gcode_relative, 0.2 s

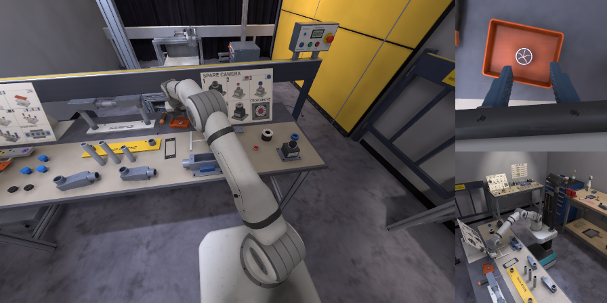R 785 278 72, 38 3 -93, 7 -100 0, 45. Base. Head -10 48. Camera 2 137 597, 66 -12 -74, -17 -98 0

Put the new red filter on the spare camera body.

G91 G1 X-26.6 Y-34.5 Z5.0 A0.1 B0.7 C-2.7 S47.8
